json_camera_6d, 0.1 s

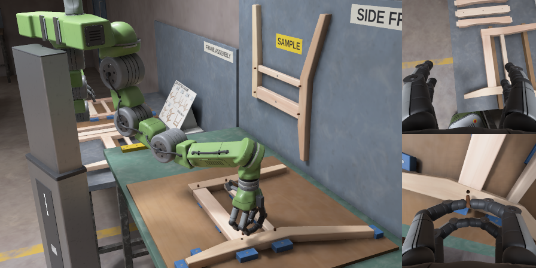R 141 292 1316, 3 93 36, 73 -26 63, 2, tips 18 -10 130, 18 9 131, -18 5 129, -18 -5 129. L -651 -188 2353, -9 66 75, 97 -11 22, 126, tips 18 74 147, 18 -74 147, -18 -74 147, -18 74 147. Base. Camera 1646, -3 -93 -36
{"right": {"position": [0.141, 0.292, 1.316], "rotation": [-0.682, -0.243, 0.689, 0.730, -0.264, 0.630], "gripper": 0.002, "thumb": [0.018, -0.010, 0.130], "index": [0.018, 0.009, 0.131], "middle": [-0.018, 0.005, 0.129], "ring": [-0.018, -0.005, 0.129]}, "left": {"position": [-0.651, -0.188, 2.353], "rotation": [-0.225, -0.747, 0.625, 0.970, -0.109, 0.218], "gripper": 0.126, "thumb": [0.018, 0.074, 0.147], "index": [0.018, -0.074, 0.147], "middle": [-0.018, -0.074, 0.147], "ring": [-0.018, 0.074, 0.147]}, "base": [0.000, 0.000, 0.000]}

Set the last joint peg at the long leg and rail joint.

{"right": {"position": [0.140, 0.294, 1.319], "rotation": [-0.682, -0.244, 0.689, 0.730, -0.264, 0.630], "gripper": 0.000, "thumb": [0.018, 0.002, 0.122], "index": [0.018, -0.012, 0.117], "middle": [-0.018, -0.012, 0.117], "ring": [-0.018, 0.012, 0.118]}, "left": {"position": [-0.651, -0.188, 2.353], "rotation": [-0.225, -0.747, 0.626, 0.970, -0.109, 0.218], "gripper": 0.126, "thumb": [0.018, 0.074, 0.147], "index": [0.018, -0.074, 0.147], "middle": [-0.018, -0.074, 0.147], "ring": [-0.018, 0.074, 0.147]}, "base": [0.000, 0.000, 0.000]}
